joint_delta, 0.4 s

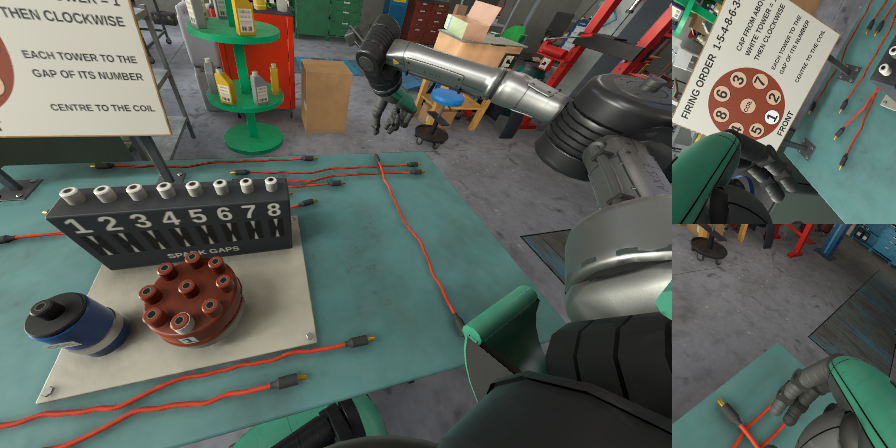R joints 114 60 -99 86 -124 99 -66, 602 -450 939, 18 -4 -98, 3 -100 4, 24, tips 15 27 124, 24 67 125, 6 66 125, -10 40 66, -21 39 59. L joints 110 74 -45 100 91 -104 -12, 459 386 1181, 13 26 -96, -85 53 3, 24, tips 15 -27 124, 24 -67 125, 6 -66 125, -10 -40 66, -22 -39 59. Torso joints 171. Base. Head -29 38. Camera 169 -42 1210, 54 -38 -75, -47 -87 11

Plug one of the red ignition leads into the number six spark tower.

R404411477366465490677500t500500500i500499500m500500500r500500500l500500501 L500500500500501499501500t500500500i500501500m500500500r500500500l500500500
